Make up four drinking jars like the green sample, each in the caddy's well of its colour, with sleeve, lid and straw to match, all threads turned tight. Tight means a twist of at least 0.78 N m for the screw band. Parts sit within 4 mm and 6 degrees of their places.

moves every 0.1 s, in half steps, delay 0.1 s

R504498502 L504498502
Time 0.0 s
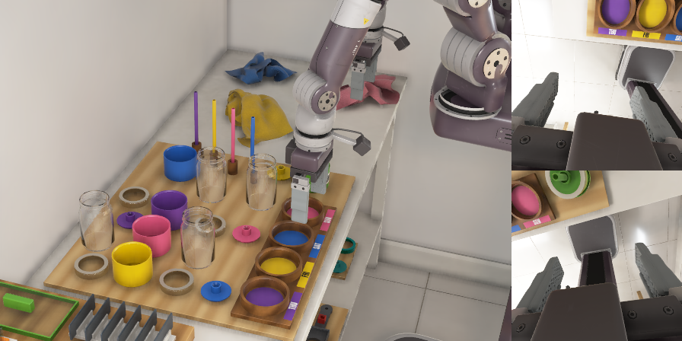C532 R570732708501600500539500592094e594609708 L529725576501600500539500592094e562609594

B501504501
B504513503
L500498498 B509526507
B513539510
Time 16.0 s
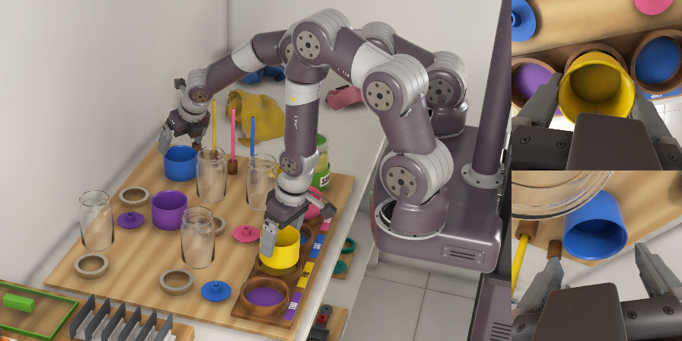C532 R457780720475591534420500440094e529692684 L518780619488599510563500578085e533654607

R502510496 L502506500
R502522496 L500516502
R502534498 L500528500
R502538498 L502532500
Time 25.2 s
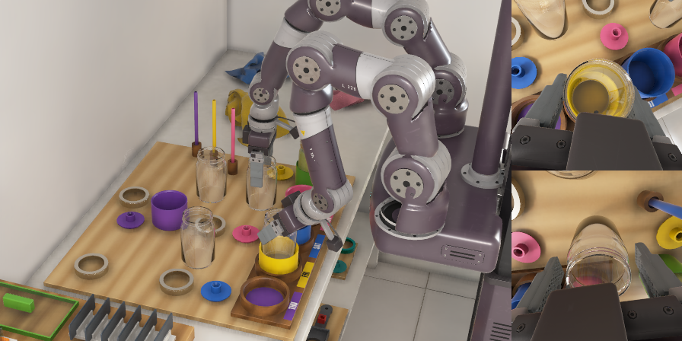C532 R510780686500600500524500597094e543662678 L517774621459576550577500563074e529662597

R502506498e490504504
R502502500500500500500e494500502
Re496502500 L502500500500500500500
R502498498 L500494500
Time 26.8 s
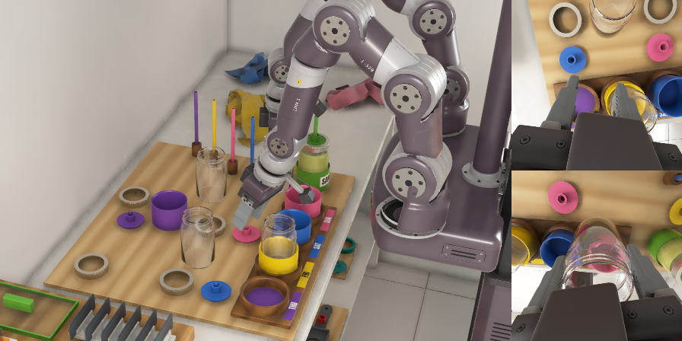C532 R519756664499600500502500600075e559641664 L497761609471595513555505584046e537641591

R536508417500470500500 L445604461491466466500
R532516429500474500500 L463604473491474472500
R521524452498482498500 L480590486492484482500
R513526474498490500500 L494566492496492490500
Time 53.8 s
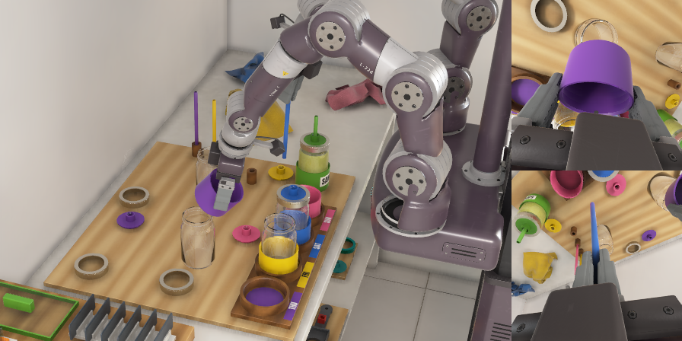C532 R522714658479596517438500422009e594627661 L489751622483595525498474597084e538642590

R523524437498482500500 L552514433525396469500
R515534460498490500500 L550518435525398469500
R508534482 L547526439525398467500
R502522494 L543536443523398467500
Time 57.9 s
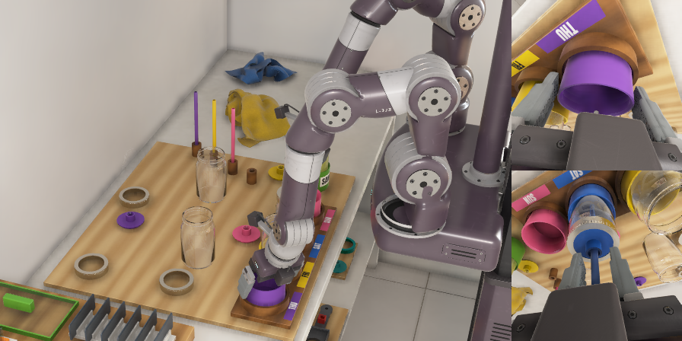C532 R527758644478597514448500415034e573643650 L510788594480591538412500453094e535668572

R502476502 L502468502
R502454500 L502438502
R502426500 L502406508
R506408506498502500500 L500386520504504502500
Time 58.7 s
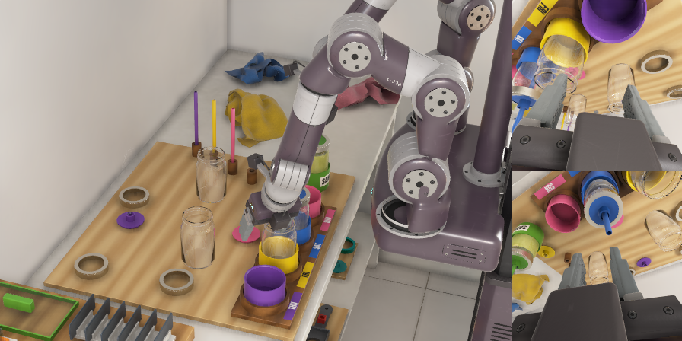C532 R531735651479597513439498420034e587630658 L508759607482588543407499464058e543644577

R556496599494542498500 L483496638512538502500
R556506599496548498500 L485506636510536502500
R558512597496552498500 L491508636512534502500
R558514597496554500500 L497508636512530500500
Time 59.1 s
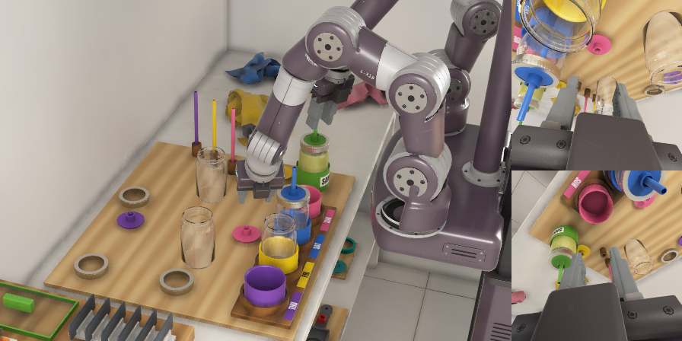C532 R542734671484598513418494443034e598627663 L504759635494585552401499490046e537646590

R558514599496558500500 L505508636512528500500
R558512599498562500500 L513508634512528500500
R560512599498564500500 L519508634512526500500
R560512597498562502500 L525508635512524498500
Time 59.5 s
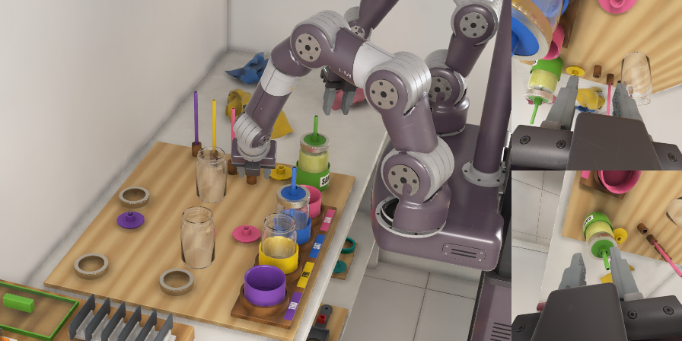C532 R553737691489598514402492482034e600627665 L505761663505581558401499510046e532654605

R560512597498562502500 L531508633512524498500
R560514597498560502500 L537508631510524498500
R560514597498558502500 L541510629510522498500
R560512595498554502500 L547512627510520496500
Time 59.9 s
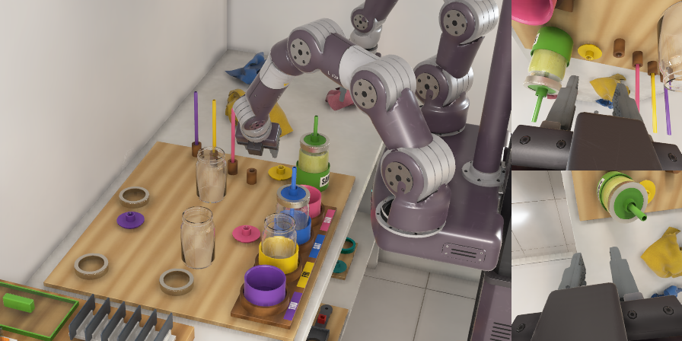C532 R564740711493599515404490525034e597627671 L512763690517578561404500527046e531664620

R560510595500550502500 L547526621512520496500
R558512595500546502500 L545546611512518496500
R556512591500542504500 L538574589510512496500
R552510583500536504500 L529592563508508498500
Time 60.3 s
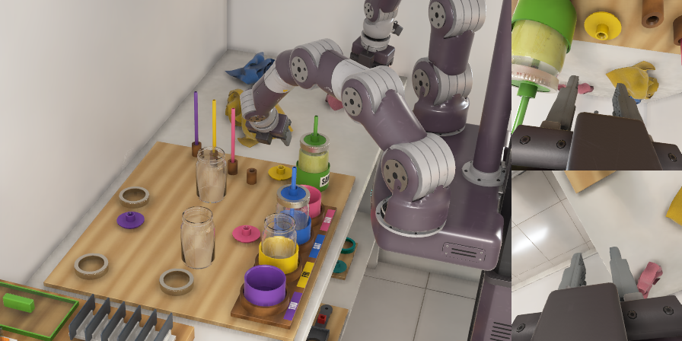C532 R575743731496599514418489556034e595630683 L521771715527573562408500540046e533680634

R542508567502528502500 L517588534506504498500
R531506547502518500500 L506568514
R517502522502510500500 L500538502
hold
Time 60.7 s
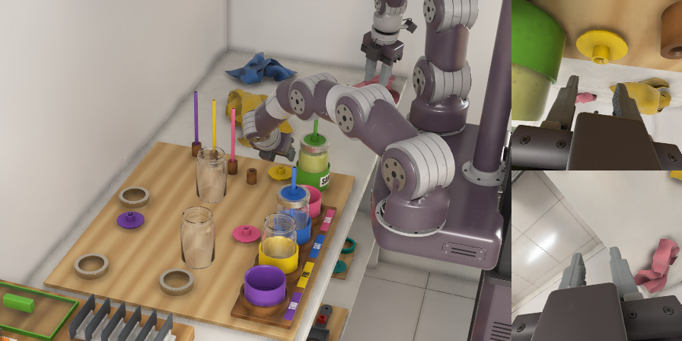C532 R583745744496599514430487570034e596633693 L523788722530571563410501543046e534701639

hold
hold
L502500498
hold
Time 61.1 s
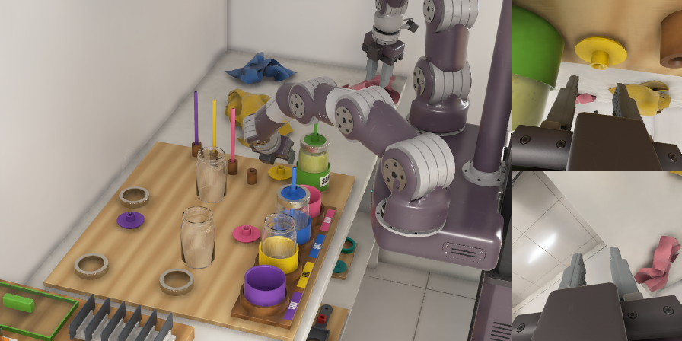C532 R583745744496599515430487570034e596633694 L523788722530571564409500542046e534703639

L502498496
R500496496 L502498494
hold
R502498496
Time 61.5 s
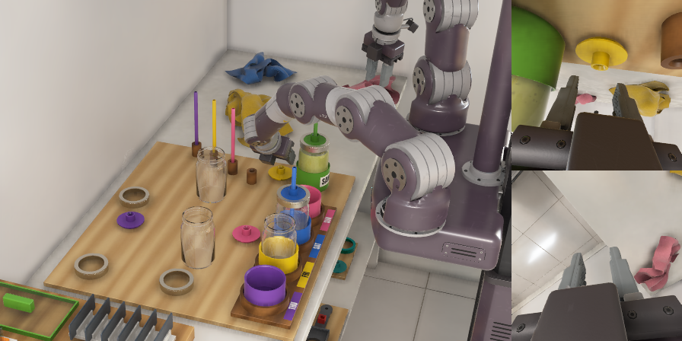C532 R583745744496599515430487570034e596633694 L524789721530571564409500542046e534703639

hold
hold
L502508498
L504516498502500500500
L504524498
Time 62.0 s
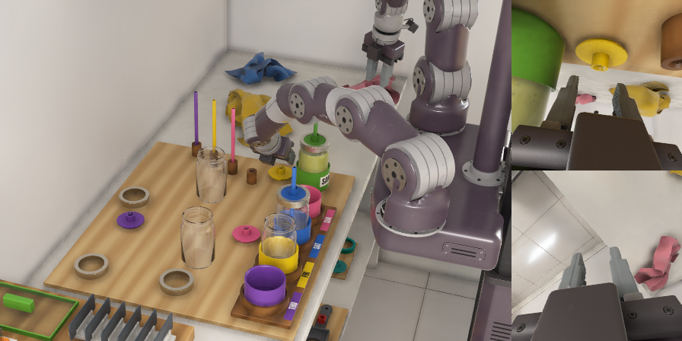C532 R583745744496599515430487570034e596633694 L524789721530571564409500542046e534703639

L502528498
L500524498
L500514498500500500469
hold
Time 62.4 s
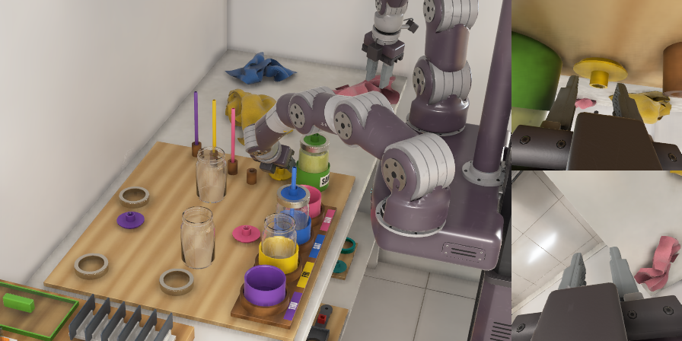C532 R583745744496599515430487570034e596633694 L524795721530571564409500542046e534709639

hold
hold
R498498496500500500540
R486500486500502502540
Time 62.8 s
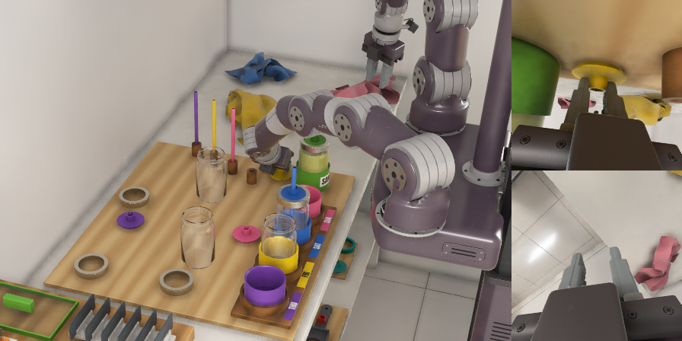C532 R583745744496599515430487570034e596633694 L524796721530571564409500542021e534710639

R473504471502506504540 L502498498500500500490
R455508457502510506519
R441510447500512508500
R431512440500514510500
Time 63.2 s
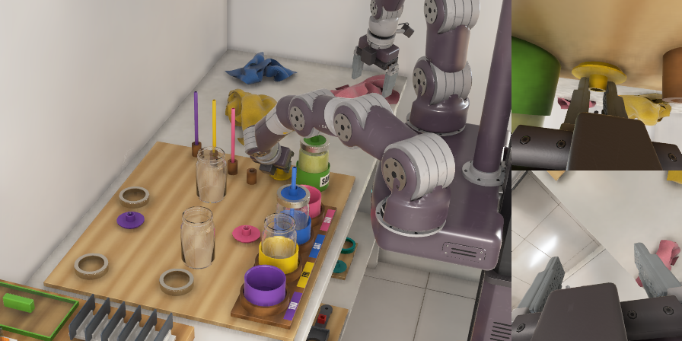C532 R578746739495599516433485573092e594633691 L524796721530571564409500542021e534710639

R423514438500514510500 L500494498
R419514438498512512500 L500468496
R419514440496512512500 L500434494
R417514440496512512500 L496400484500502502500
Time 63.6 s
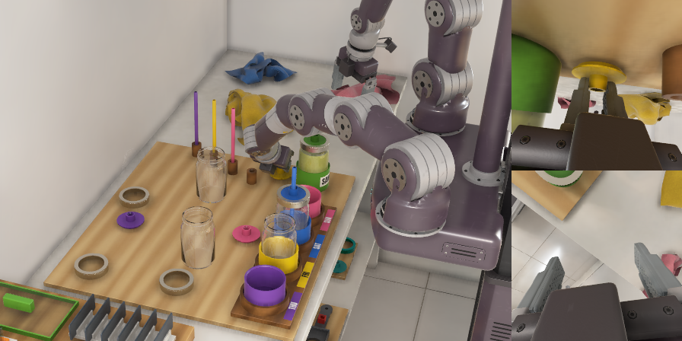C532 R562749728491598516442481579092e588633687 L524794721530571564409500542021e534708639

R415514442496512512500 L491384466
R413512444494514514500 L480388436498500500500
R413514446494516514500 L468408409498496500500
R411514448494518512500 L459434389498492500500
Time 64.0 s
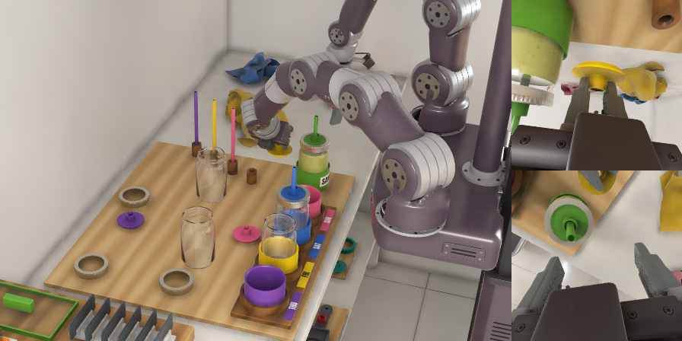C532 R545753717485598515451480585092e580636685 L521773715529571564409499542021e533685635

R409514452492520512500 L457458377498488498500
R407514454490522512500 L463470369498486498500
R407514456490524512500 L471474365498486500500
R407514460490526512500 L481476364498484500500
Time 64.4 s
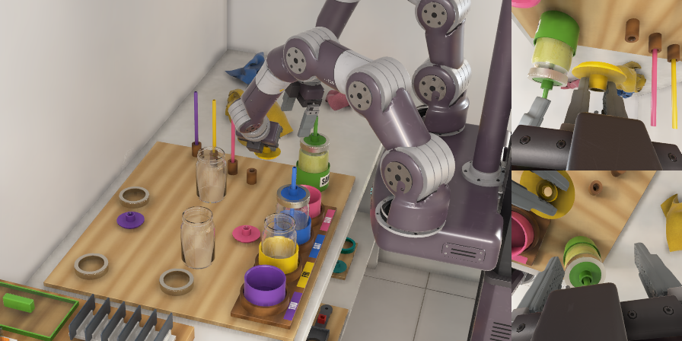C532 R527756708480597512466481592092e569640683 L513762691524571566406500534021e530667620

R409514462490526512500 L491478364498482500500
R407514466490528512500 L503476362498482500500
R405512468488532512500 L511476364498480498500
R405512472488534510500 L519478364500478498500
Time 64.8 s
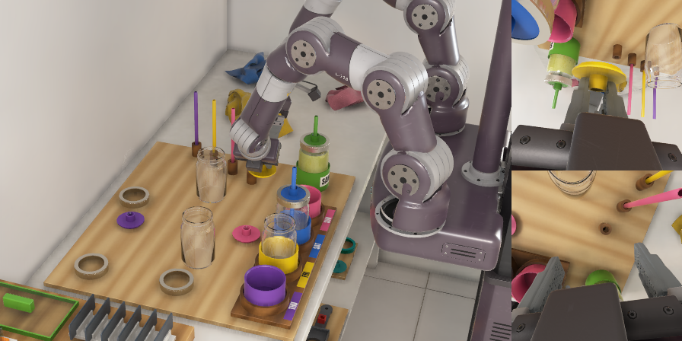C532 R508760700476596510485486598092e558646681 L510757663515571569402499522021e531656603

R407512476488534510500 L525480367500476498500
R410512480488532510500 L531482369500470500500
R420510484490530510500 L533488377498468500500
R436508487492524508500 L528506407498474498500
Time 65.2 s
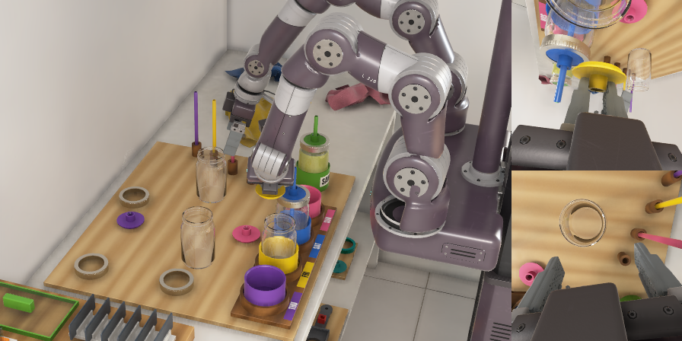C532 R488763695473596508510495599092e548654679 L514753635502570571400500503021e538647585

R456506493494518506500 L519524440498482498500
R474502497496510504500 L509522472500490500500
L504508490
hold
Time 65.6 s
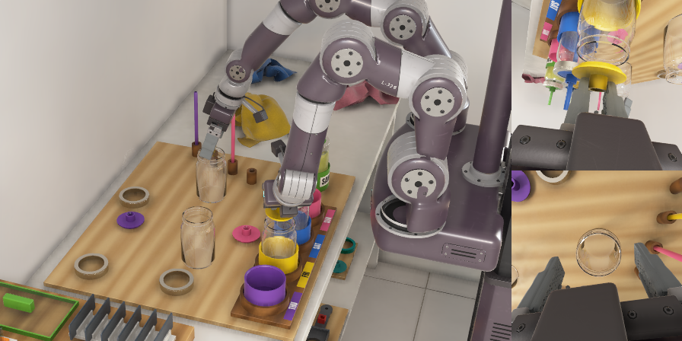C532 R478764693471595508523500597092e543660678 L518755621492570571401500489021e541648577

L504498500498500500500
hold
hold
hold
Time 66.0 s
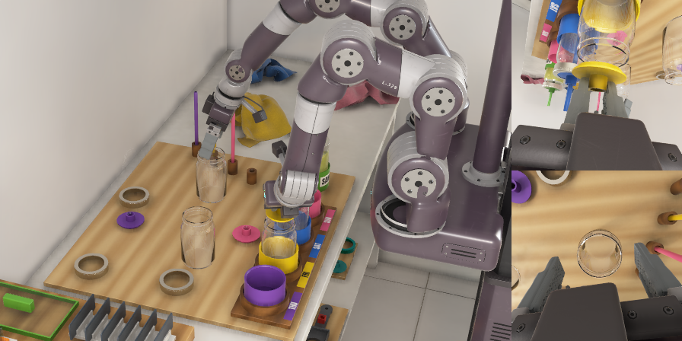C532 R478764693470595507523500597092e543659678 L518756621492571570401500488021e541648578

hold
hold
R504498502 L502498500
hold
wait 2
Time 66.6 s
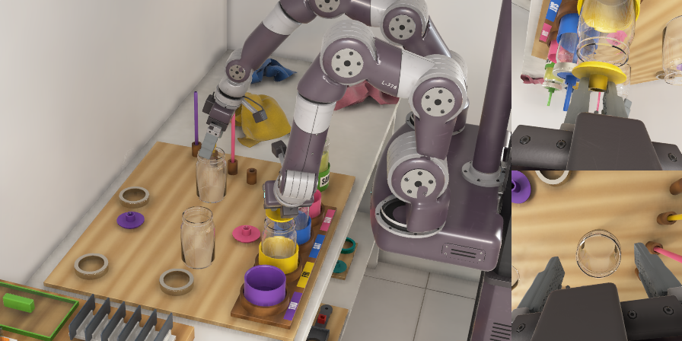C532 R478764694470595507523500597092e543659678 L518756621492571570401500488021e541648578

R502512498 L502502500
R502526498 L502508500
R500548500 L502516500
R500560500 L502520500
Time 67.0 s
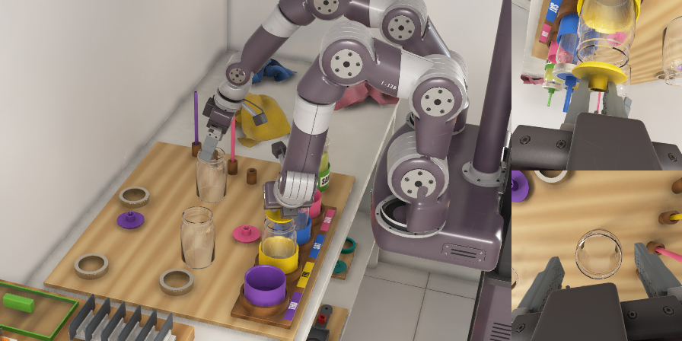C532 R478767694470595507523500597092e542661678 L518756621492571570401500488021e540648578

R502562500 L502520500
R502550500 L502516500
R502532500 L502510500
R504518498500502500474 L502506500500500500521
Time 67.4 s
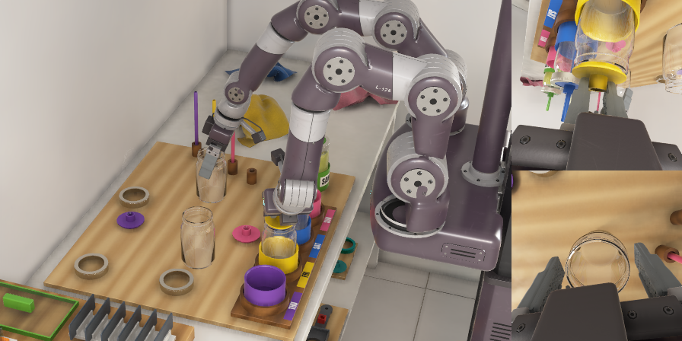C532 R478779694470595507523500597092e538670679 L518761621492571570401500488021e538652578

R502506498
hold
hold
R502498500 L500494498
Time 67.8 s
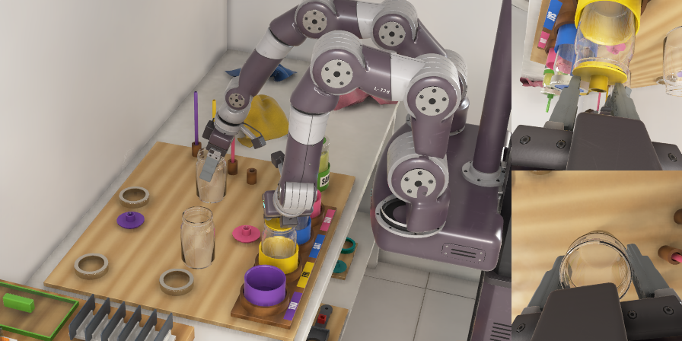C532 R478782694470595508524500597075e537672679 L518762621492571570401500488042e537653578

R502478500 L502470498
R508452496 L502446498498500500500
R532430487500498502500 L500446486482504498500
R567428474500496500500 L497460472462508493500
